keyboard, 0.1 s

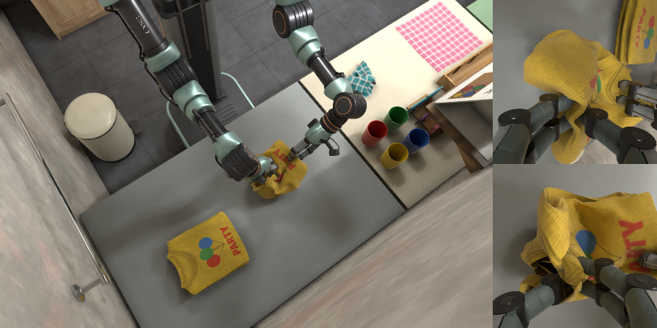R 65 1056 341, 31 93 19, 80 -37 48, 0, tips 0 -6 143, 12 7 145, -12 8 145. L 154 1055 394, -56 75 -34, -65 -66 -39, 0, tips 0 8 147, 12 -6 148, -12 -6 149. Base. Camera 1197, 1 94 33, 100 -1 0

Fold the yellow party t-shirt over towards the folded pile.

R> d2 r1 w2 l1 L> a2 r2 s1 l1
